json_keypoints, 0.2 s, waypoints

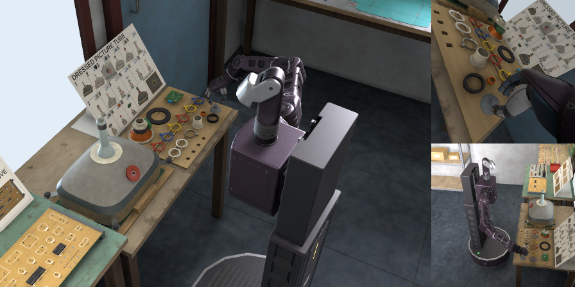R 475 -464 757, 0 0 -100, 82 57 0, 29, tips 13 19 104, 20 60 106, 5 61 106, -8 34 56, -18 33 50. Base. Camera -325 915 2067, 36 -62 -70, -85 -53 3
{"arm": {"points": [474.6, -463.9, 876.6, 455.0, -477.7, 756.5, 495.3, -449.4, 756.8], "thumb": [13.1, 18.7, 104.4], "index": [19.7, 60.3, 105.6], "middle": [5.1, 60.6, 105.6], "ring": [-8.4, 33.9, 55.5], "little": [-18.0, 32.8, 50.2]}, "base": [0.0, 0.0, 0.000]}

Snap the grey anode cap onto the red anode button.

{"arm": {"points": [475.4, -463.7, 872.6, 455.8, -477.6, 752.5, 496.0, -449.4, 752.7], "thumb": [13.0, 18.8, 104.4], "index": [19.7, 60.2, 105.6], "middle": [5.1, 60.5, 105.5], "ring": [-8.4, 34.0, 55.1], "little": [-17.8, 32.8, 50.3]}, "base": [0.0, 0.2, 0.000]}
